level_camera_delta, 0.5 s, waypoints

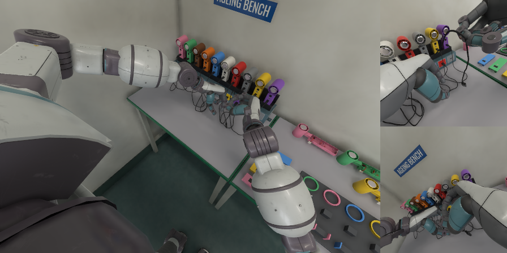R 169 507 477, -56 42 71, 78 0 62, 0, tips 25 47 133, 30 63 135, 9 56 78. L 140 631 536, 22 93 -31, -86 4 -50, 11, tips 21 -35 154, 23 -80 155, 9 -54 93. Base. Camera 743, 0 82 57, 100 0 0

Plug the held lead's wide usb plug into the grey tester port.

R500500500500500500501t501510495i500491494m500500500 L523508508490544480501t500500500i500500500m500500500 B500500500
